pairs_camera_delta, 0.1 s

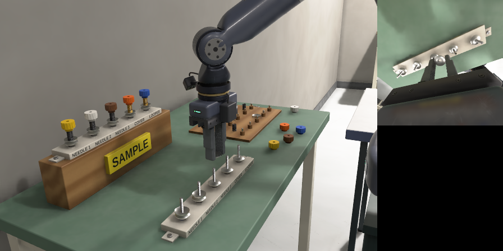R 58 55 781, 6 93 35, 62 -31 72, 27. Base. Camera 410, -5 -94 -35

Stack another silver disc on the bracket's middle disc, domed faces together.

position x=-5 y=+15 z=-18 rotation rx=-0.3 ry=+0.0 rz=+0.0 grip=-10 | base forward=+0 left=+0 turn_left=+0.0
